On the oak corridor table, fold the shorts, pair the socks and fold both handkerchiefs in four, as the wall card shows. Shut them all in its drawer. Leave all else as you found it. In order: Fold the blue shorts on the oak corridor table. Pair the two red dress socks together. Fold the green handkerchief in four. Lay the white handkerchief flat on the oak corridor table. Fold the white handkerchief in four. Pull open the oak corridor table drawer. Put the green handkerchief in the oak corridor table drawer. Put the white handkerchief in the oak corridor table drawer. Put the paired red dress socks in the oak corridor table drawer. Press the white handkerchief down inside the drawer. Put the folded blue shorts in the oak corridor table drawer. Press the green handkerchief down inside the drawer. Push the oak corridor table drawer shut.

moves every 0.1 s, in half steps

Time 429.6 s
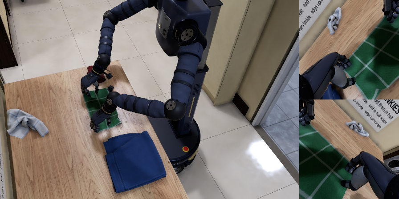C548 R435808534501600500416502446028t515509624i521553625m505550622r489548617l473559610e459742627 L460807478520598502597479512040t515481624i521425625m504426625r487425621l472423609e541729443

hold
Li500497501
hold
R502504501
R504494500500508500500e498496495 L501504498i500497500
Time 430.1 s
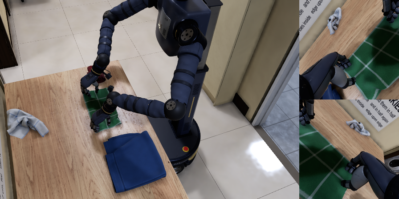C548 R436808534502600501416503447028t515508624i521553625m505550622r489548617l473559610e459741626 L460807478520598502597479512040t515481624i521426626m504426625r487425621l472423609e541729443

R509484499500516500500
R519482495499522502500
R528490494499524502500
R519498495499516502500
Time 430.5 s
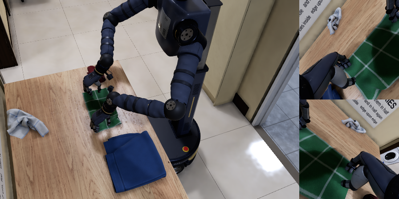C548 R439805533502600500409502460029t515508624i521554626m505550622r489548617l473559610e460743623 L460807478520598503597479512040t515481624i521425625m504426625r487425621l472423609e541728443

hold
hold
hold
Li500498501
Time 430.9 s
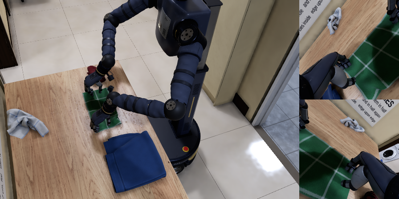C548 R440805533501600500408501462029t515508624i521554626m505550622r489548617l473559610e460744623 L460807478520598503597479512040t515481624i521425625m504426625r487425621l472423609e541728443

Rt502514500i500506500m499510503r499511505l501507500
Ri499506501m500507501r500509503l500512501
R500500500i499506500m500509502r501509502l500512501 L500504500
Ri499514503m500512504r501508501l501512500
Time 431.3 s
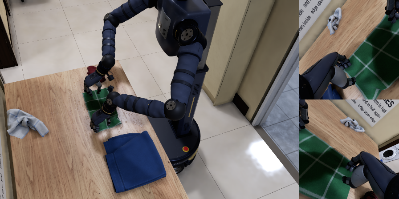C548 R440805533501600500408501462023t517521624i521559626m504558623r489558620l473570611e460743623 L460807478520598503597479512040t515481624i521426626m504426625r487425621l472423609e541728443

Ri499514502m500513504r500509501l502510500
Ri500514502m500512503r499509501l501508500
Ri500514500m500511501r499509501l500506500 Li500497500
Ri501514500m500510501r499510501l499506499
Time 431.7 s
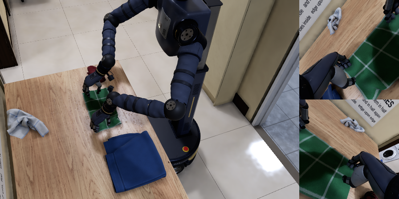C548 R440805533501600500408501462038t517522624i520577629m504574628r488569622l474582611e460743623 L460807478520598503597479512040t515481624i521426626m504426625r487425621l472423609e541728443

Ri500514499m500510500r500510500l499506499
Ri500514498m500510499r500509500l499505499
Ri500512498m500510499r500508499
Ri501510498m500510499l500502500 Li500497500
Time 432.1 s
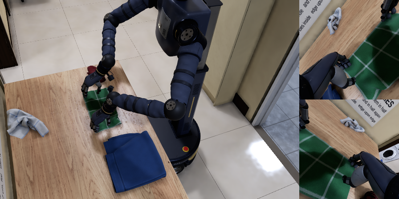C548 R440805533501600500408501462054t517522624i520595627m504587627r488581622l473588609e460743623 L460807478520598503597479512040t515481624i521426625m504426625r487425621l472423609e541729443

Rm500511499
Rm500510498
R500504500m500508498
R500510500
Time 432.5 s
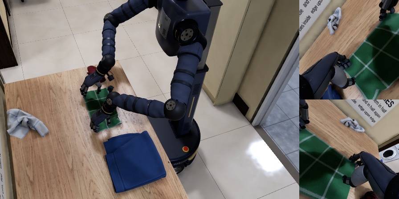C548 R440806533501600500408501462063t517522624i521601626m504599625r488583621l473589609e460744623 L460807478521598503597479512040t515481624i521426625m504426625r487425621l472423609e541729443

Rm500502500
hold
Li500497501
hold
R500502500502500501500
R500508500506500502500
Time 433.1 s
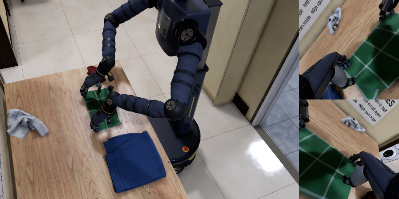C548 R440807533501600501408501462064t517522624i521601626m504601625r488583621l473589609e461744622 L460807478520598503597479512040t515481624i521426626m504426625r487425621l472423609e541729443

R501514498509500505500
hold
R503504499504500501500
hold
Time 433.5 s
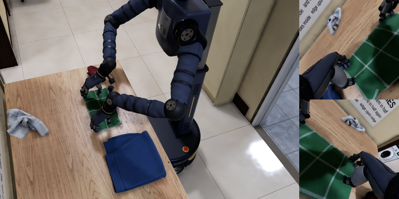C548 R440808533499600505408501462064t517522624i521601626m504601625r488583621l473589609e461744620 L460807478520598503597479512040t515481624i521426626m504426625r487425621l472423609e541729443

hold
Ri500501499m500493500r500492500l498503499
Ri500494501m500486500r499492501l496499500
Ri500493501m500486500r499492501
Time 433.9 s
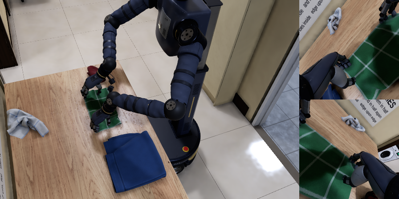C548 R440808533499600505408501462058t517523624i521598626m504592625r487576622l470589609e461744620 L460807478520598503597479512040t515481624i521426626m504426625r487425621l472423609e541729443

Ri500491502m500488500r499492501l499495501
Ri500493501m500492500r500491500l501494501
Rr501491499l501494501
Rl501495500 Li501497500
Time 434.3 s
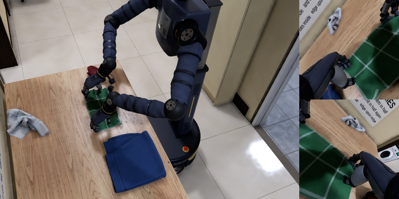C548 R440808533498600505408500462050t517522624i521593627m504582625r487566622l470582610e461744620 L460807478520598503597479512040t515481624i521426626m504426625r487425621l472423609e541729443

Ri500496500l501496500
Ri500496500l501496500
Ri500495500l501496500
Ri500495500
Ri500495500l501497499 Li500497500
Ri500495500l501497499
Ri500495500
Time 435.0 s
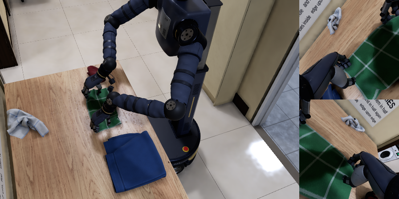C548 R440808533498600505408500462048t517522624i521588626m504582625r488565621l472574609e461744620 L460807478521598502597479512040t515481624i521425625m504426625r487425621l472423609e541729443

R501506503499500497500i500495500
R500504504489500496500i500495499
R500504506480500492500i500495499
R499502508473500492500 Li499497501
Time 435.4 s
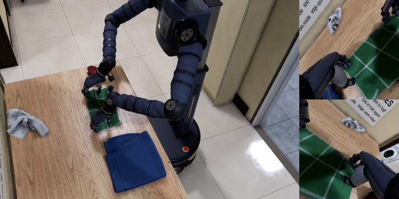C548 R440808533501600495408499462045t517523624i521582625m504582625r488565621l472574609e462745624 L460807478521598503597479512040t515481624i521425625m504426625r487425621l472423609e541729443

R500502506471502491500e505504547
R500502506471502491500
R500502504473500492500
hold
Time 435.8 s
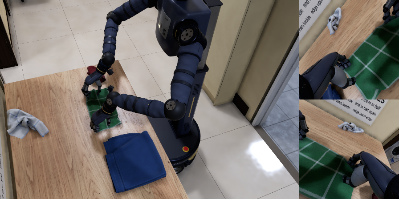C548 R440808533506597476407496463044t517523624i521582625m504582625r488564621l472574609e463746633 L460807478520598503597479512040t515481624i520425625m504426625r487425621l472423609e541729443

R499504502 Li501497501
R500504500499500497500
hold
Li500497500
hold
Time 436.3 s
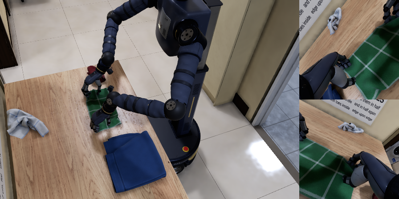C548 R440807533506597475407496463044t517523624i521582625m504582625r488564621l472574609e464747634 L460807478520598503597479512040t515481624i521426626m504426625r487425621l472423609e541729443

R500504500499500497500
R499502502498498489500
R497500503497496480500
R497502501498496484500
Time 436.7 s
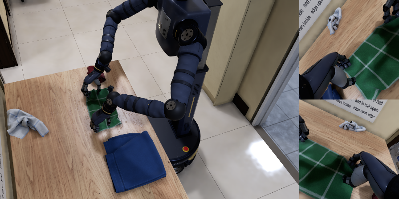C548 R440807534515595474408504461044t517523624i521582625m504582625r488564621l472574609e463745635 L460807478520598503597479512040t515481624i521426625m504426625r487425621l472423609e541729443

hold
hold
R513504505 L514504503
R526504510 L526504510
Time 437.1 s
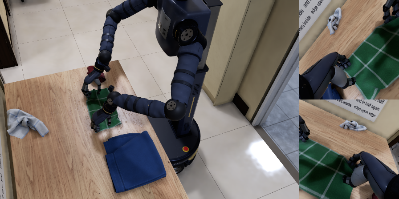C548 R442807534516595474408504460045t517523624i521582625m504582625r488564621l472574609e462745636 L461807478520598502597480512041t515481624i521424626m504426625r487425621l472423609e542728443

R538504517 L541504516
R548504521 L550504520i501500500
R551504522e512508524 L554504521i501501500
R551504522e512506524 L553504523501498498500
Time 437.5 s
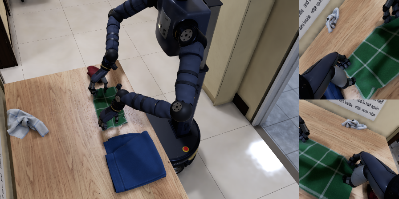C548 R451807538515595473408504461045t517523624i521582625m504582625r488564621l472574609e465747640 L471806482520598502597480512041t515481624i522424626m504426625r487425621l472423609e548728441

R551504522e515508523 L552504520i500502500
R551504524 L551504522
R551504522 L551504522
R551504522 L551504522i500501500
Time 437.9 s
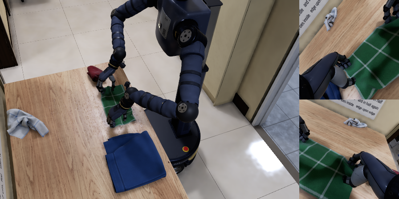C548 R462807542516595473408504460045t517523624i521582625m504582625r488564621l472574609e468749645 L481807487520598503597480513040t515481624i521425625m504426625r487425621l472423609e554727440

R546504520 L548504519e519490495
R540504518 L541504516i499501500
R531506514 L532504512
R522504511 L522504509
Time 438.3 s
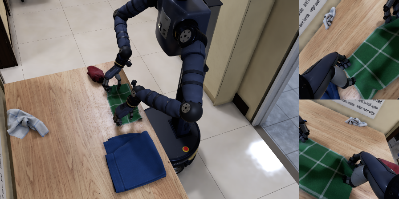C548 R469807546515595473408504460045t517523624i521582625m504582625r488564621l472574609e472751648 L489807490520598503597480513040t515481624i521426625m504426625r487425621l472423609e558726439

R513504505 L513502505
hold
hold
L503504499i501500500
R504504501 L504504500
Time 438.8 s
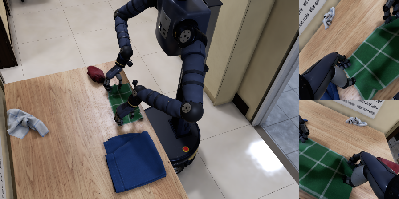C548 R470807546516595474408504460045t517523624i521582625m504582625r488564621l472574609e473751648 L489807490520598503597480513039t515481624i521426625m504426625r487425621l472423609e558726439

R509504504 L512502502
R517504507e502500505 L519502507
R524504511e503500508 L526502510
R529504513 L532502512i500499500
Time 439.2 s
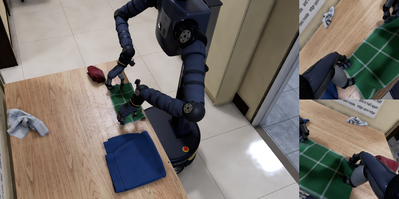C548 R474807547516595474408504460045t517523624i521582625m504582625r488564621l472574609e473751649 L494807492520598503597480513040t515481624i521426625m504426625r487425621l472423609e560725439

R533504515 L535502514
R533504515 L535504516
R533504515 L535504516
R531506514 L535502514
